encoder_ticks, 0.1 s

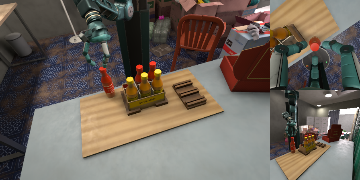R joints 26 0 125 42 -92 115, 438 -83 1031, 30 -7 -95, -66 -74 -15, 44, tips 0 -31 152, 26 15 152, -26 15 153. Torso joints 826. Base. Camera 913 137 1398, -65 -12 -75, -8 99 -8
2347,2048,3469,2523,1003,3358,44,0,-31,152,26,15,152,-26,15,153,826,0,0,2048

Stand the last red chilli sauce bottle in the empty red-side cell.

2345,2042,3451,2521,1021,3343,44,0,-31,152,26,15,152,-26,15,152,826,0,0,2048
